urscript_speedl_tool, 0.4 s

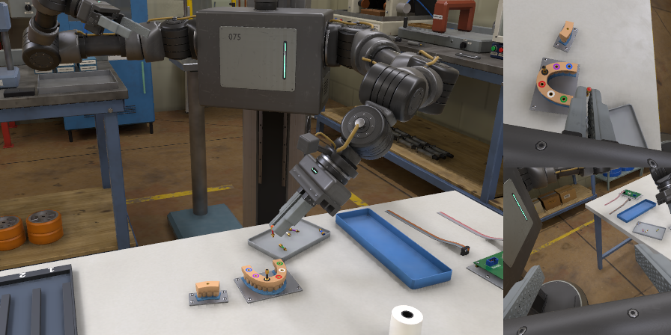R -271 140 1213, 89 42 -18, -15 -10 -98, 110. L 47 397 741, -67 72 -16, -30 -6 95, 5. Camera 480, 0 37 93, 100 0 0

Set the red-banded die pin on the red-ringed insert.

speedl(in_tool([0.000, 0.000, 0.000, 0.00, 0.00, 0.00]), a=5) # right
rq_move(0) # right
speedl(in_tool([-0.008, -0.111, 0.042, 0.43, 0.14, -0.27]), a=5) # left
rq_move(245) # left
